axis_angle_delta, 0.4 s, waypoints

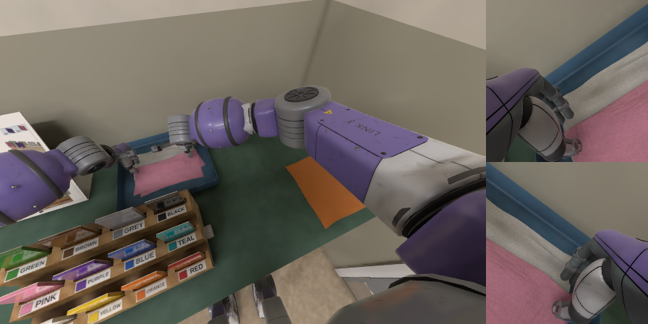R 579 83 50, 0 0 -100, 99 15 0, 30, tips 15 24 124, 21 69 125, 4 69 125, -13 69 122. L 555 273 53, 0 0 -100, -99 -16 0, 29, tips 15 -25 124, 21 -69 126, 4 -69 125, -12 -69 122. Base. Head -15 55. Camera 141 -19 540, 56 -15 -82, -26 -97 0

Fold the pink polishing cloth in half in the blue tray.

right position: -0.7 -0.3 4.2; rotation: -0.92 0.38 0.12 0.5; gripper: 3.1; thumb: 0.0 0.0 0.0; index: 0.0 0.0 0.0; middle: 0.0 0.0 0.0; ring: 0.0 0.0 0.0
left position: -0.9 0.0 4.1; rotation: -0.69 0.70 -0.19 0.2; gripper: 2.9; thumb: 0.0 0.0 0.0; index: 0.0 0.0 0.0; middle: 0.0 0.0 0.0; ring: 0.0 0.0 0.0
head: 0.1 0.0
